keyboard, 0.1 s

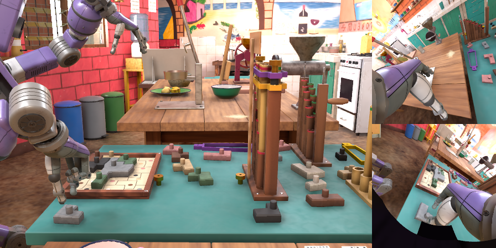R -247 304 700, 0 100 0, 25 0 97, 14, tips 15 26 124, 15 67 126, 6 44 74, -10 40 66. L -206 34 1334, 0 100 0, -88 0 -47, 96, tips 15 12 123, 21 -106 124, 4 -106 125, -13 -107 122. Base. Camera 1128, 0 22 97, 100 1 0

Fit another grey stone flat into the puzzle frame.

R> f3 x1
